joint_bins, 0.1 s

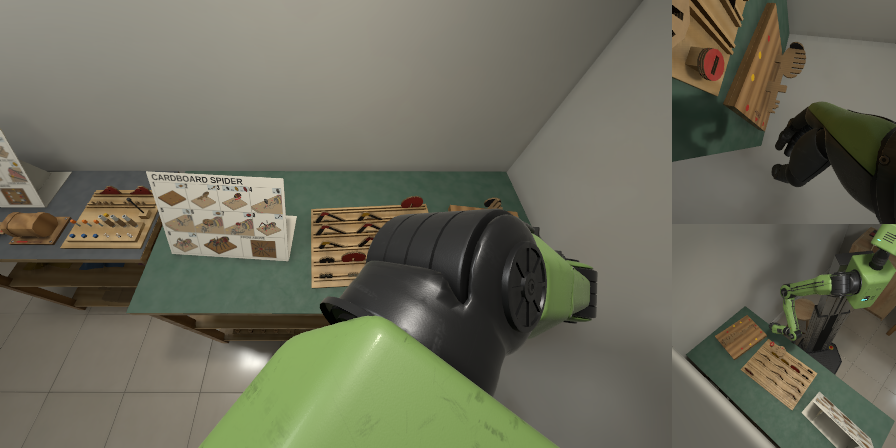R joints -46 37 100 -113 83, -59 -467 142, -87 1 -49, -3 -100 3, 20, tips 15 30 124, 24 64 125, 6 64 125, -10 40 66. Torso joints 907. Base. Head -52 58. Camera 92 -55 848, 33 -42 -85, -79 -62 0

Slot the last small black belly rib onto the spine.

128 128 128 128 128 52 128 128 128 128 128 128 128 128 128 128 128 128 128 128 128 139 128 128
